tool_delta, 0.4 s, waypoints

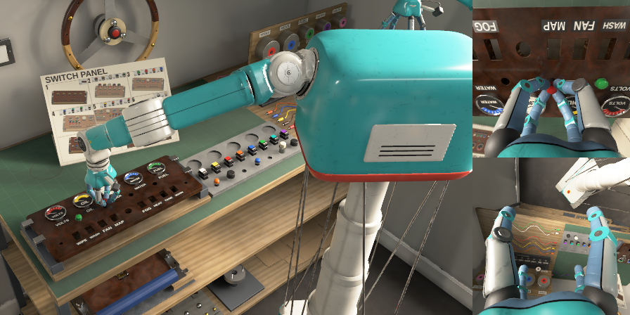R 536 637 1439, 0 100 0, -100 0 -9, 126, tips 0 -73 123, 72 0 123, 0 72 123, -72 0 123. L -319 1018 1071, 3 100 -1, -8 0 -100, 11, tips 0 13 122, 12 0 122, 0 -11 123, -12 0 122. Base. Camera 1111, 4 62 79, 100 -6 0

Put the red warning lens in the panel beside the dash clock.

R500500500 L499500520500500500489t500477484i471502479m499532474r529502478 B500500500
